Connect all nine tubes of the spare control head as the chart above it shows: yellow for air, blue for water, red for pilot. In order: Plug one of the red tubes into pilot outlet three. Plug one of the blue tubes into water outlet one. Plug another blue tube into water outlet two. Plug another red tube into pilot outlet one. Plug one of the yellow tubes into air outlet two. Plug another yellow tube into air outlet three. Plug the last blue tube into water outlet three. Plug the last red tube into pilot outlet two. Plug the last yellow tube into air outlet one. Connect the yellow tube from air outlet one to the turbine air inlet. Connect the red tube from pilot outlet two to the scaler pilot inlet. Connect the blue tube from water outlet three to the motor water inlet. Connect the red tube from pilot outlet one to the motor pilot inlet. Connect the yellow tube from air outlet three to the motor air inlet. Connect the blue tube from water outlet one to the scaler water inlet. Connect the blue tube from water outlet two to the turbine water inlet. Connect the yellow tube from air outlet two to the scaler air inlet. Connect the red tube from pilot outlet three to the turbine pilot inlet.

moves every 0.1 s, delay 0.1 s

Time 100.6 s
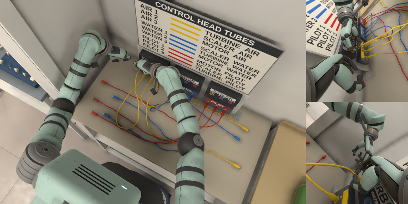C567 R482743392475589538426457552000t515532590i516544592m506538553e531706296 L461741402498599515401499488008t515475590i515446592m505464562e408730338

R503497499506503496500
hold
hold
hold
R504496500
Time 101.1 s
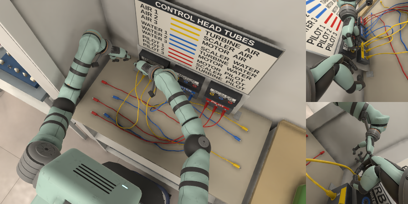C567 R483743393481587545426457552000t515532590i516544592m506538553e537707295 L461741402498599515401499488008t515475590i515446592m505464562e408730338

R505496502
R506497504
R506498505
R507498506
hold
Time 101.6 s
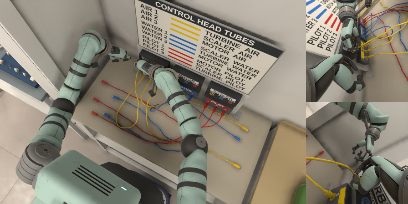C567 R483742394481587545426457551000t516532590i516544592m506538553e535707295 L461741401498599515401500488008t515475590i515446592m505464562e408730338

R505498503
hold
R504497500
R503497499
R503497497
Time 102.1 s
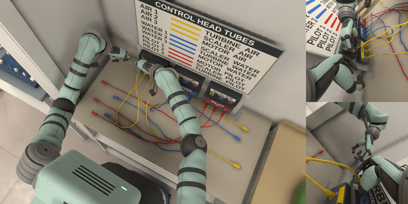C567 R484742394481587545426457552000t516532590i516544592m506538553e534707296 L461741402498599515401499488008t515475590i515446592m505464562e409730338

R502496496
hold
R501495496
hold
R501496497
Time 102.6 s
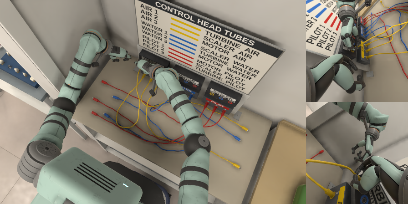C567 R484742394481587545426457552000t515532590i516544592m506538553e536707295 L461741402497599515401499488008t515475590i515446592m505464562e408730338

hold
hold
hold
R500497496t503521486
Rt502515490i503486488m500499502
Rt501503498i501499496m499500505
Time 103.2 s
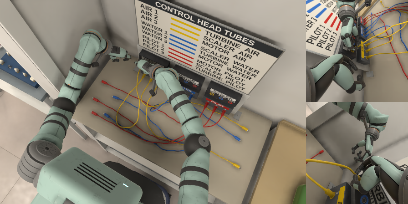C567 R484742394481587545426457552000t515532590i516544592m506538553e537707295 L461741402497599515401499488008t515475590i515446592m505464562e408730338

Rt500494500i499509499m499499508
Rt500493500i499510499m500499507
Rt500492501i498509500
Rt500496501i499504501m500500502
Rt500499500i499500500
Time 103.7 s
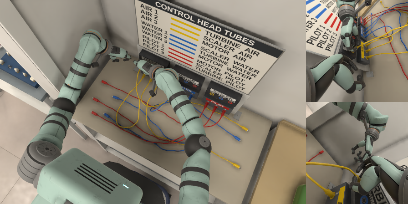C567 R484742393481587545426457552006t515526590i515554591m505536562e537707295 L461741402497599515401499488008t515475590i515446592m505464562e408731338

R501497497t500501500i500499500
R501491493 L499499496500499500500
R502484488 L497499494500497500500
R504475483 L496500491501495500500
R505467479499499499500 L495502489501494501500
